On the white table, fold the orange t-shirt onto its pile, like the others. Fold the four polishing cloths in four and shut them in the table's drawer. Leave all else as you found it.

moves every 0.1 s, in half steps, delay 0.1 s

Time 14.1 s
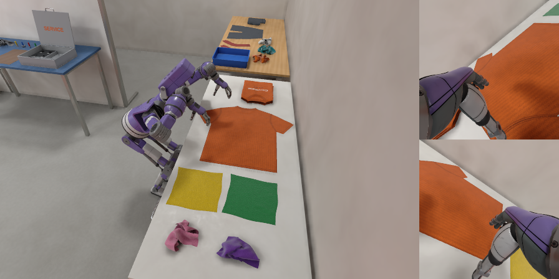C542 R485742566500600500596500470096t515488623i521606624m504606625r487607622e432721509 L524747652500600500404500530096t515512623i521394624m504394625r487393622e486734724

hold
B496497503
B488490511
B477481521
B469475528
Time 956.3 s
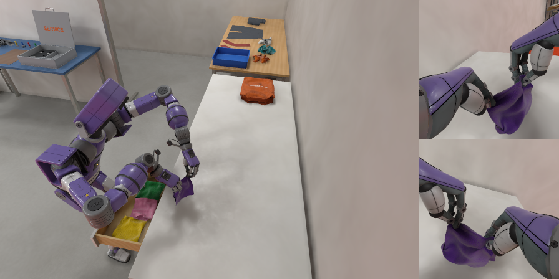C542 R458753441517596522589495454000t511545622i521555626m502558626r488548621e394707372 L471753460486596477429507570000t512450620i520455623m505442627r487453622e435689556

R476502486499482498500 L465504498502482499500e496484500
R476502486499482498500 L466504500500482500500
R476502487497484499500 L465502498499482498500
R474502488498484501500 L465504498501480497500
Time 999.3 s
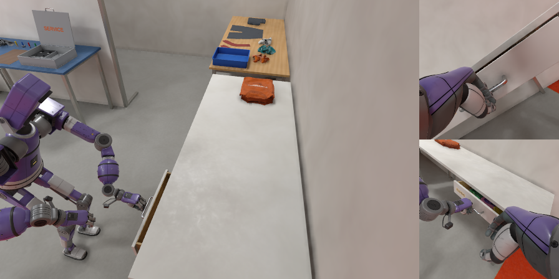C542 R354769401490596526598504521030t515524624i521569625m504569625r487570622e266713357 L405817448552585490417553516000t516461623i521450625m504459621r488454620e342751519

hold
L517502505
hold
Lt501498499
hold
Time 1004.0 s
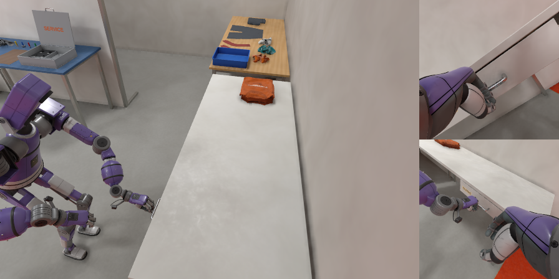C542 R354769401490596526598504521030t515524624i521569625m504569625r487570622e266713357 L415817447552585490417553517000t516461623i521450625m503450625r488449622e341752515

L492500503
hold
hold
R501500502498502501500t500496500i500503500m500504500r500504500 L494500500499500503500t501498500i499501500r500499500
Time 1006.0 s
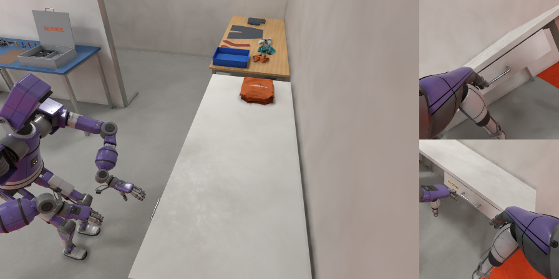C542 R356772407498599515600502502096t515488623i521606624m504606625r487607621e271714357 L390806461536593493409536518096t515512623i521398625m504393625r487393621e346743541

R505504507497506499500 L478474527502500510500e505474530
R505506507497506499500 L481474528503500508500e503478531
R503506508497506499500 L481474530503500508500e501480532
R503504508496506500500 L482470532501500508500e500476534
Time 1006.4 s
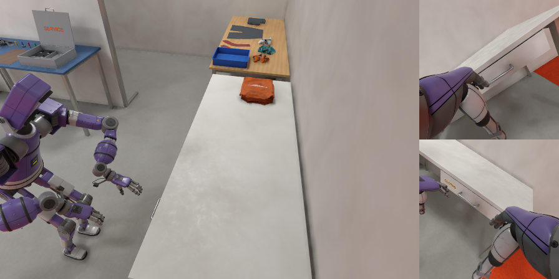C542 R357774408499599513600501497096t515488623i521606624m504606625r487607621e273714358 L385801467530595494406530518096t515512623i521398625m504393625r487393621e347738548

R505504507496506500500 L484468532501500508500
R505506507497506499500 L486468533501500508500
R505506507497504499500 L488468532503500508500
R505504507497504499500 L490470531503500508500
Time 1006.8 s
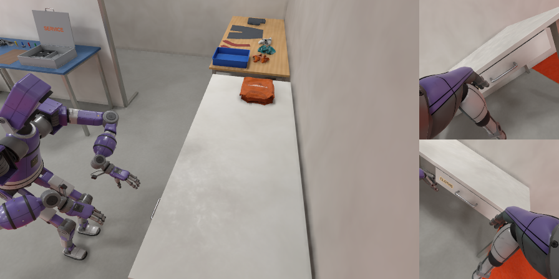C542 R358775410500599511600500493096t515488623i521606624m504606625r487607621e276715358 L381794475524597495405525518096t515512623i521398625m504393625r487393621e346733556

R504504505497504499500 L491474527502500506500
R503502503497504499500 L493478522500500504500
R501502504 L497484514500500504500
hold
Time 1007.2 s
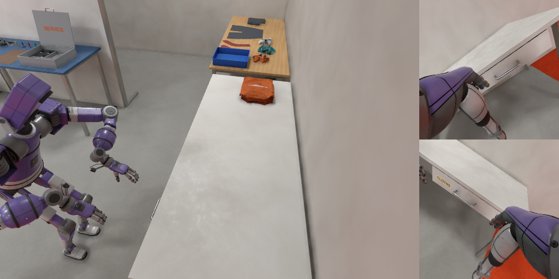C542 R359775411501600509600499490096t515488623i521606624m504606625r487607621e277716359 L379788480520598495404521519096t515512623i521398625m504393625r487393621e345729562

hold
L500500500
hold
hold
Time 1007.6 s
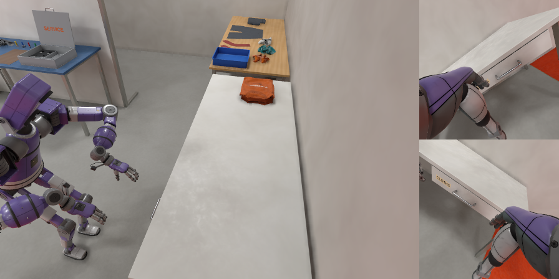C542 R359775411501600509600499490096t515488623i521606624m504606625r487607621e277716359 L379788480519598495404520519096t515512623i521398625m504393625r487393621e345729562

hold
hold
hold
hold
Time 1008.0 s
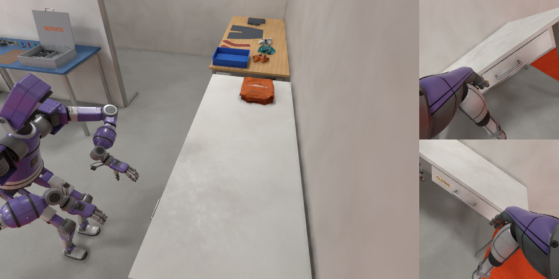C542 R359775411501600509600499490096t515488623i521606624m504606625r487607621e277716359 L379788480519598495404520519096t515512623i521398625m504393625r487393621e345729562

hold
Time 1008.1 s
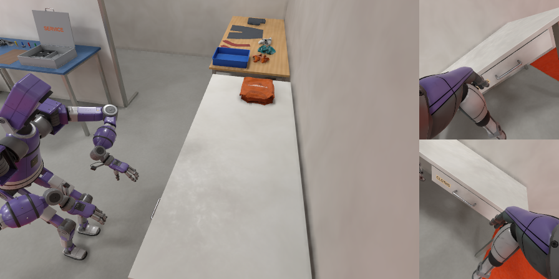C542 R359775411501600509600499490096t515488623i521606624m504606625r487607621e277716359 L379788480520598495404520519096t515512623i521398625m504393625r487393621e345729562

hold
hold
hold
hold
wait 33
done
